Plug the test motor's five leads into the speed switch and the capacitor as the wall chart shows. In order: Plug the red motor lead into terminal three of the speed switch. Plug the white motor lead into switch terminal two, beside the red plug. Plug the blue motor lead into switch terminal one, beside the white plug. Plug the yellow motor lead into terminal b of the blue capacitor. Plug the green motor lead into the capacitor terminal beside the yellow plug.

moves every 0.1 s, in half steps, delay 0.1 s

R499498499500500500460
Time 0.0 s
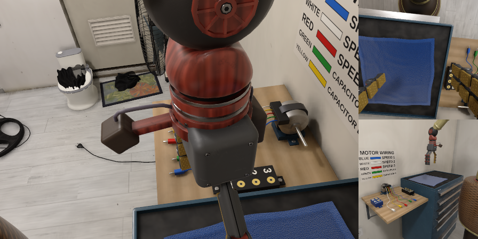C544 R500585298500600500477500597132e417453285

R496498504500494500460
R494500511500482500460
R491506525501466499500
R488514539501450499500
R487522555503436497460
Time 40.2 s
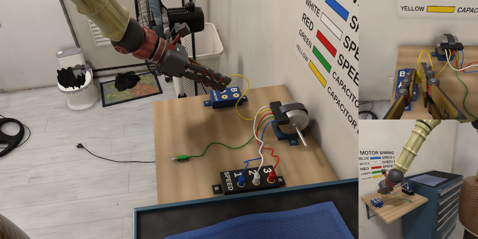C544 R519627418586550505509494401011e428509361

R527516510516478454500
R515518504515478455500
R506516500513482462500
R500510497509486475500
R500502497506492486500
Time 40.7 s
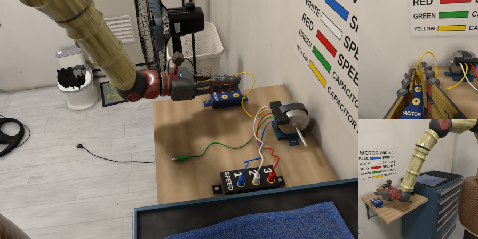C544 R524633420596515524524500403011e432529362

hold
hold
R499496496
hold
hold
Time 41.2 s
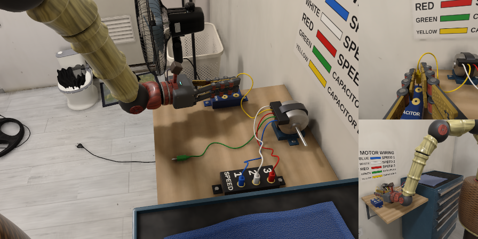C544 R524633420596511526527500404011e433531362

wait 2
R500500500
R503504500
R503506500
R500504497
R497504497
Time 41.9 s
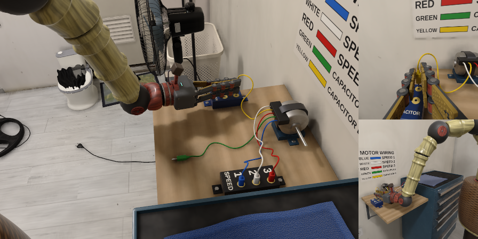C544 R524635420596511526526500404011e433532363

R497504497
R497506497
R499506499
R497508497
R497512497499500501500
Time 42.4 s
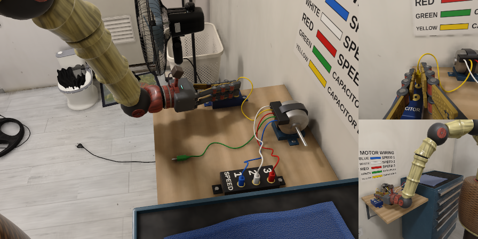C544 R524637420596511526526500404011e433535363

R497514497
R497516494497500503500
R497516494
R496522493
R496524493497498506500
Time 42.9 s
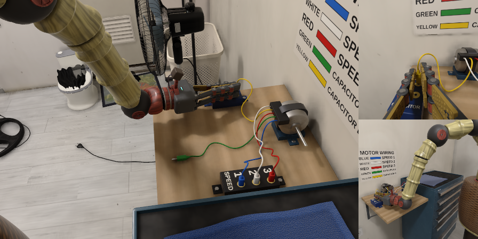C544 R524638420596510526526499403011e434537364

R496528493
hold
R494520491497500506500
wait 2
R497510494499500504500
R499502496500500503500
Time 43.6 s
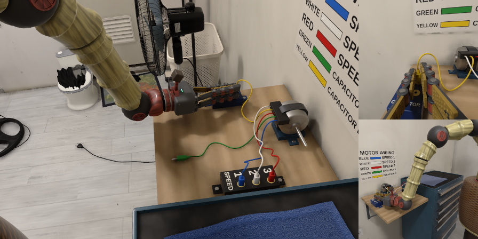C544 R524639421596510527527499404011e434538364

R499498496501500501500
R500494497
hold
hold
hold
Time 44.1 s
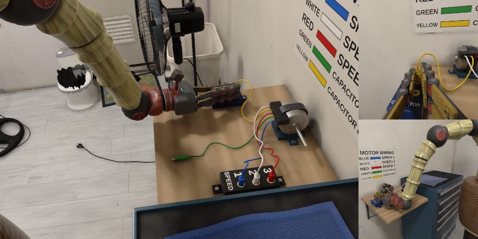C544 R524639421596511526527500404011e434537364

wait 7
R500494497501500499510
hold
hold
hold
hold
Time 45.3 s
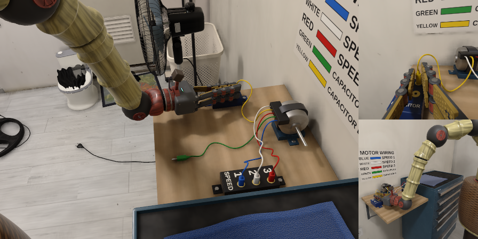C544 R524639420596510527527500404021e434537363

hold
R492494497499502504500
R485490496497508511500
R480482494493514521500
R475478491488520534500
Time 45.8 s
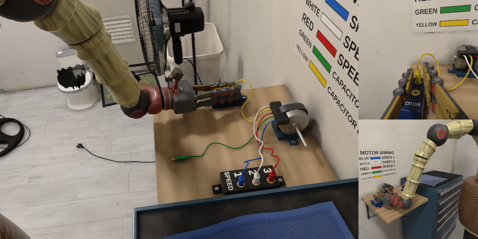C544 R523638420596515523523500403021e431531364

R472472485487524541500
R472468477487524546500
R469472466487522546500
R467470454488520548500
R458476437489516547500
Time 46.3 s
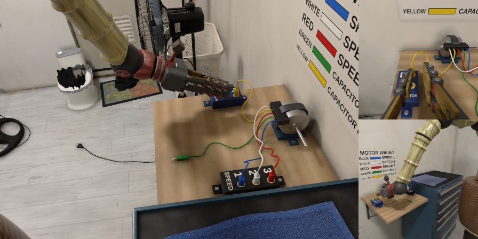C544 R517633416588547504507495400021e428512362

R453478426491512548500
R447486414491510548500
R446488413494508548500
R445494409496504548500
R445496409496502548500
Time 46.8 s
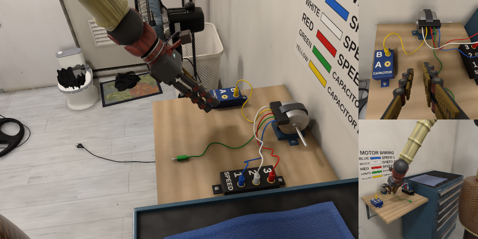C544 R503629395558581491501488401021e429486347

R449504410499500548500
R454516419502498548500
R463526430504496550500
R471534442505496551500
R481538457508496548500
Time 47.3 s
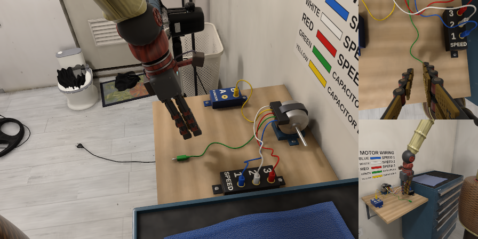C544 R492633376520598493507491401021e438479336

R489538472508496545500
R495530486507496538500
R497522494505498526500
R497512497503498511500
hold
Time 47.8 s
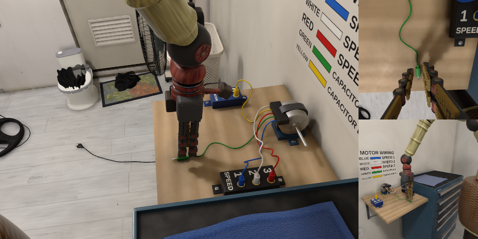C544 R490641371489599499511500401021e450486334

hold
hold
hold
hold
R501508499
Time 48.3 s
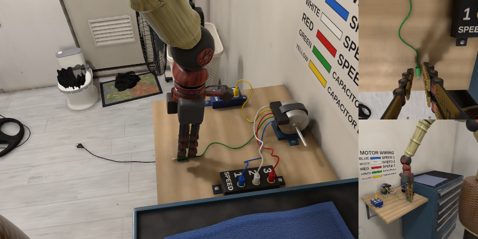C544 R490642371489599498512500401021e450486334

R500518497
R500524497
R500520497
R497516497
R497512497
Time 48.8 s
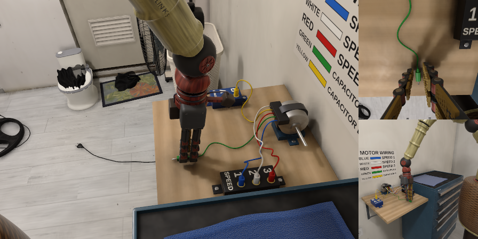C544 R490647371489599498512500401021e453490336

hold
hold
R499500499501500501479
hold
hold
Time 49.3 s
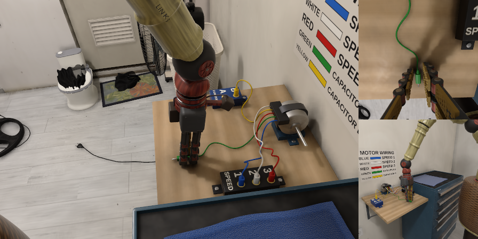C544 R490648371489599499512500401021e453491336

hold
hold
hold
hold
R497498497
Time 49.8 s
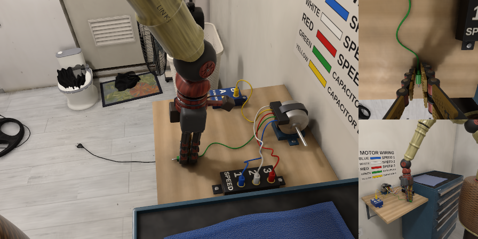C544 R490648371489599499512500401011e453491336

hold
hold
R497496497500502497500
R497490497499502493500
R496478499497502486500
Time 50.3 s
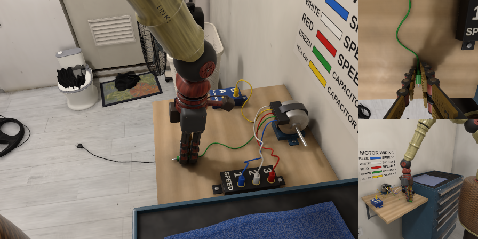C544 R490648371490599499511500401011e452490336

R496462501495502472500
R497450508492504460500
R503440520492504455500
R511436534494504453500
R522438548494504453500
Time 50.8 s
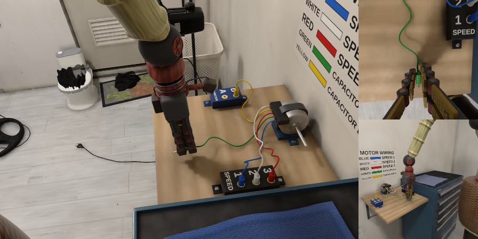C544 R490638374519598494507492401011e437480338

R533442563495504452500
R540452573496504450500
R544464580499502450500
R546478584502498451500
R546490584505494451500
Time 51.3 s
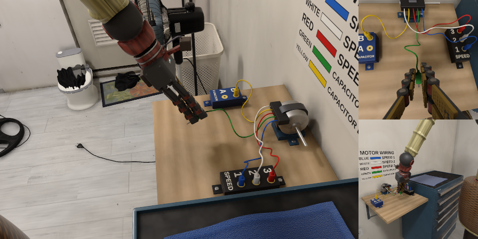C544 R499627389553584489500487401011e427483346

R546498581508492451500
R546500578511488451500
R541504571512486452500
R536506563513482454500
R529512550515478452500
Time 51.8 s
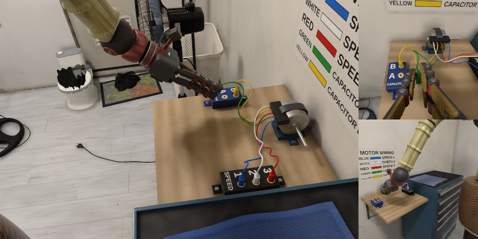C544 R511627412585553500504493400011e425505360

R524516536515476452500
R514520520513474454500
R508518511513474456500
R501514501510480468500
R500508497509488480500
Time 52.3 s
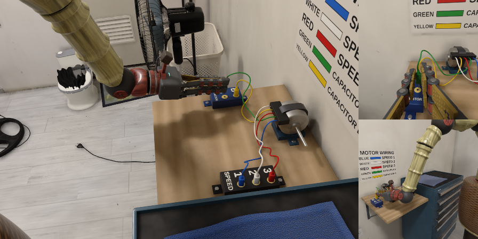C544 R516633420596517523523499403011e428527364

hold
R497498497501498496500
hold
hold
hold
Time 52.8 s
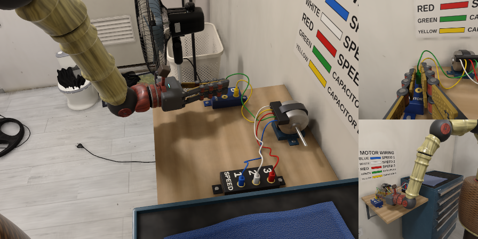C544 R516634420596510527527500404011e429530364

R500498497
R497500497
R497504497
R497506497
R497506497
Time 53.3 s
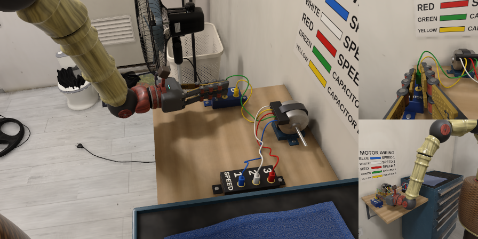C544 R516635420596510527527500404011e429532364

R497506497499500501500
R497508497
R497510497
R497512494499500501500
R497512494
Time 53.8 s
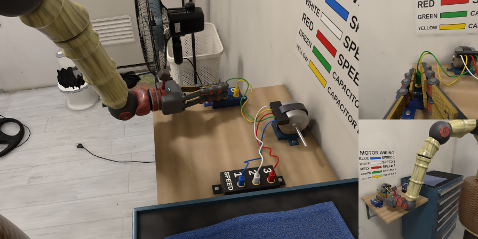C544 R516638420596510527527500404011e429534365

R497512494497500503500
R496516493
R496520493
R496524493497500506500
R494520491
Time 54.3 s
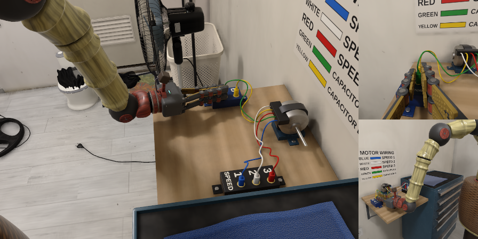C544 R516639420596510527527499404011e429535365

hold
hold
R497510494497500503500
R499502496499500501500
R499498496
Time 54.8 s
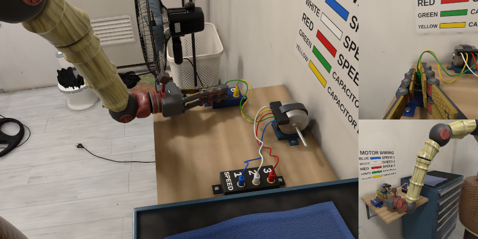C544 R516639420596509527527499404011e429536366

R500494497501500501500
hold
hold
hold
hold
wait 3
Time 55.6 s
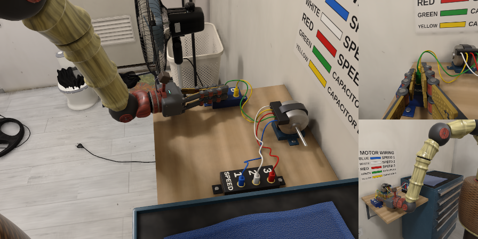C544 R516639420596510527527500404011e429535365

hold
R500492497
hold
hold
R497496497
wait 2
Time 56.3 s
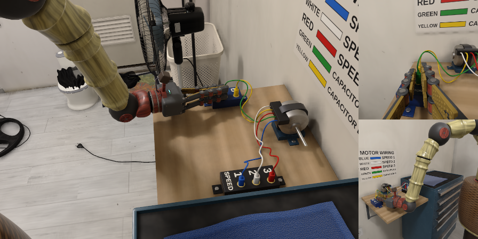C544 R516639420596510527527500404011e429535365

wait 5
R499496499500500500529
hold
hold
hold
hold
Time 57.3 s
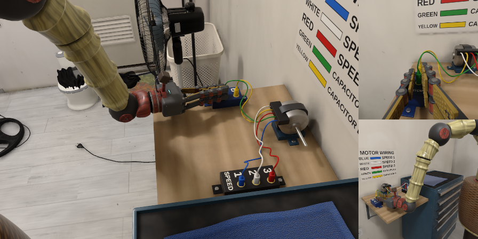C544 R516639420596510527527500404020e429535365

R499496496
hold
hold
R493492496
R475480491
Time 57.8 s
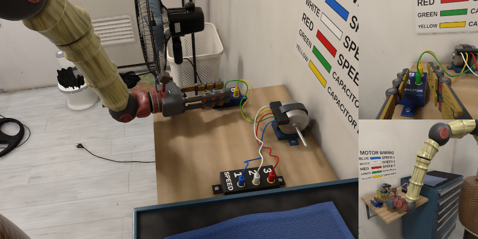C544 R516639420596510527527500404040e429535365

R458460485499500501500
R455436485499500504500
R462418487498500507500
R459404487498500507500
R455400485497500508500
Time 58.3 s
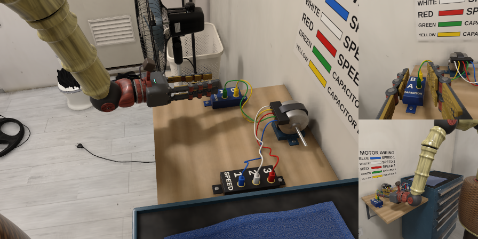C544 R505623417595514527528500404040e421516361

R452402485498502507500
R456412487498502507500
R469434488
R482454493
R493476496
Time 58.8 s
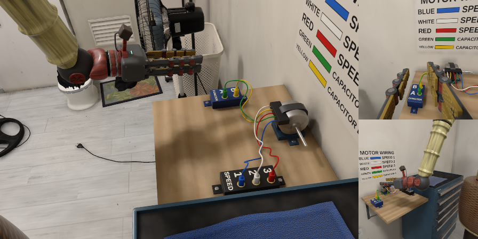C544 R495605414594519527527499404040e413497353

hold
R497496497500500500500
hold
hold
hold
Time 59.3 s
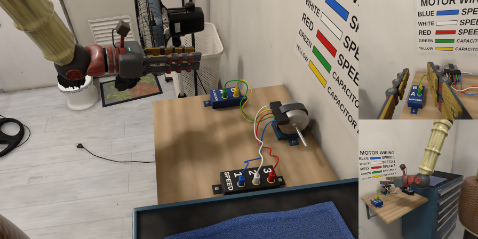C544 R495604414594520526527499404040e412496353

hold
hold
hold
hold
hold
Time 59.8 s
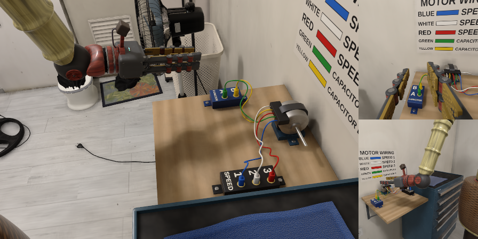C544 R495604414594520526527499404040e412496353

hold
hold
hold
hold
hold
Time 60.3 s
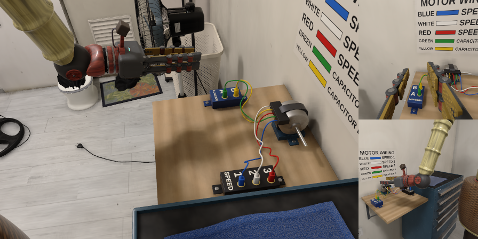C544 R495604414594520526527499404040e412496353

done
